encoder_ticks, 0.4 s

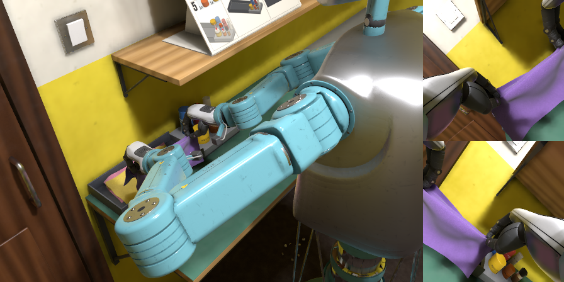R joints 67 -6 -90 94 -3 -98 92, 481 122 157, 45 4 -89, 89 -1 45, 0, tips 17 43 122, 22 56 125, 4 56 124. L joints 61 81 -83 130 -2 -45 92, 484 314 156, 45 -6 -89, -89 2 -45, 0, tips 15 -42 122, 20 -55 125, 4 -54 124. Torso joints 337. Base. Camera -217 738 813, 57 -57 -60, -75 -66 -9
2812,1977,1024,3114,2018,929,3090,0,17,43,122,22,56,125,4,56,124,2739,2968,1107,3524,2023,1531,3091,0,15,-42,122,20,-55,125,4,-54,124,337,0,0,2048

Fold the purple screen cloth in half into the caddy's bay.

2835,1982,1030,3086,1992,963,3085,0,18,60,115,20,43,119,4,50,122,2747,2942,1130,3490,1995,1541,3103,0,18,-57,115,20,-40,119,4,-49,122,337,0,0,2048
